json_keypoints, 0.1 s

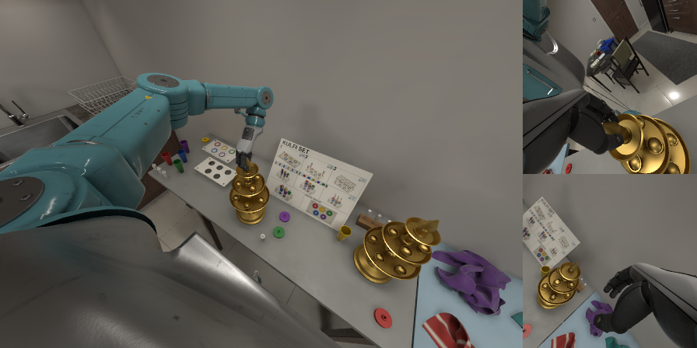R 410 -346 492, 0 0 -100, 98 20 0, 42, tips 15 18 124, 24 75 125, 7 75 125. L 424 352 334, 1 -1 -100, 97 26 0, 20, tips 16 -28 124, 24 -63 125, 6 -64 125. Base. Head 35 47. Camera 82 46 774, 55 39 -74, 58 -82 0
{"right": {"points": [410.2, -346.1, 612.2, 380.0, -352.2, 492.2, 440.5, -339.6, 492.3], "thumb": [14.9, 18.4, 124.0], "index": [24.2, 75.3, 125.4], "middle": [6.8, 75.1, 125.1]}, "left": {"points": [423.3, 353.1, 454.0, 443.5, 356.9, 334.1, 404.6, 346.3, 334.0], "thumb": [15.8, -28.4, 124.4], "index": [24.3, -63.2, 125.2], "middle": [5.8, -64.2, 125.2]}, "base": [0.0, 0.0, 0.000], "head": [0.613, 0.829]}

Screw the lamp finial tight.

{"right": {"points": [409.9, -346.6, 612.3, 379.6, -352.6, 492.2, 440.4, -340.0, 492.3], "thumb": [15.0, 18.1, 124.1], "index": [23.9, 76.1, 125.2], "middle": [6.8, 75.0, 125.1]}, "left": {"points": [422.7, 351.5, 453.9, 443.7, 356.4, 334.0, 403.1, 345.4, 333.8], "thumb": [16.3, -27.4, 124.4], "index": [24.0, -64.0, 125.3], "middle": [5.8, -65.7, 125.2]}, "head": [0.611, 0.829]}
